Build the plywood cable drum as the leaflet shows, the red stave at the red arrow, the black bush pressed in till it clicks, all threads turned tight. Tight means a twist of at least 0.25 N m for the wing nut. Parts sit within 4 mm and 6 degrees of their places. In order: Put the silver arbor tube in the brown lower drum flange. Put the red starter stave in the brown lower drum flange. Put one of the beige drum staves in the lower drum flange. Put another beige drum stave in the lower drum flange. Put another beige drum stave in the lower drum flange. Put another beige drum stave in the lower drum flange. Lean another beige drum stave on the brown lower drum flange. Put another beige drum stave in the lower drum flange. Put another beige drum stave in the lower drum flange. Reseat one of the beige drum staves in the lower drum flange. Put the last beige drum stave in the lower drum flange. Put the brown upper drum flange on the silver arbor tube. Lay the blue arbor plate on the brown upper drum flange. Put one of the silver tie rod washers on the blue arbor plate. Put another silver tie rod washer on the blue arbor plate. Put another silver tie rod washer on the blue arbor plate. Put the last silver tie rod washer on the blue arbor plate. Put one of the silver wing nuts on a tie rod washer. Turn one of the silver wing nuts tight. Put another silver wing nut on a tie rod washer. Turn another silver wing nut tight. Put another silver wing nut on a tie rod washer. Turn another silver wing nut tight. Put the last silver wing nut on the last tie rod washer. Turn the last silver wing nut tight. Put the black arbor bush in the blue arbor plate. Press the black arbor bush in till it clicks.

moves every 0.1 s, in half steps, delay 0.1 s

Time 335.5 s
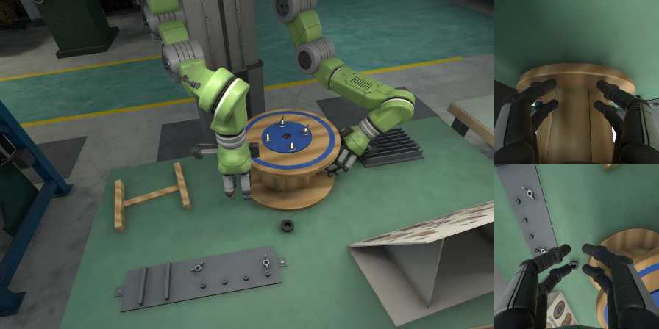C543 R480626356501600501489499599016t519484646i518516647m482516646r482484647e452571427 L547653411431572497504500400060t519538647i518461646m482462647r482538647e545593473

R416554413496444501500 Lt500503500i500500501
R422554416497446500500
R426554423497450500500
R440554437496460501500
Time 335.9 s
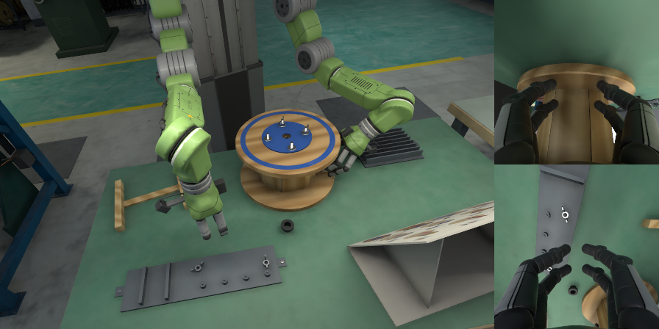C543 R463637339501600501452499588016t519484646i518516647m482516646r482484647e449572414 L547653411431572498504501400060t518538646i518462646m482462647r482538647e545593473

R455552454497470502500
R474548472497482502500 Lt501503500
R489542486496490501500
R498528497 Li500501500
